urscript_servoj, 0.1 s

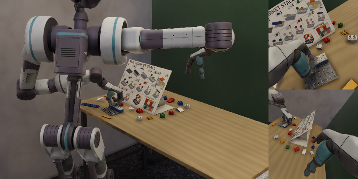R joints 90 111 -78 111 126 -56 -48, 422 -592 273, -10 8 -99, 78 63 -3, 119, tips 21 -14 152, 30 130 154, 6 130 155. L joints 54 32 -70 127 26 -71 37, 434 -100 30, -9 -7 -99, -70 71 2, 0, tips 24 -49 129, 28 -65 131, 9 -54 93. Torso joints 479. Base. Camera -1552 -538 826, 94 15 -32, 16 -99 0
servoj([1.5698, 1.9340, -1.3697, 1.9427, 2.1922, -0.9761, -0.8442]) # right
rq_move(0) # right
set_thumb([0.021, -0.014, 0.152]) # right
set_index([0.030, 0.130, 0.154]) # right
set_middle([0.006, 0.130, 0.155]) # right
servoj([0.9479, 0.5562, -1.2217, 2.2213, 0.4498, -1.2397, 0.6508]) # left
rq_move(255) # left
set_thumb([0.024, -0.049, 0.129]) # left
set_index([0.028, -0.065, 0.131]) # left
set_middle([0.009, -0.054, 0.093]) # left
set_torso([0.479])
set_base([0.000, 0.000, 0.0000])

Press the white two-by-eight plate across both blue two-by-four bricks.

servoj([1.5713, 1.9351, -1.3664, 1.9438, 2.1926, -0.9779, -0.8427]) # right
servoj([0.9551, 0.5569, -1.2313, 2.2204, 0.4520, -1.2460, 0.6560]) # left
rq_move(254) # left
set_thumb([0.025, -0.056, 0.128]) # left
set_index([0.029, -0.058, 0.130]) # left
set_middle([0.009, -0.053, 0.089]) # left
set_base([0.000, 0.000, -0.0002])
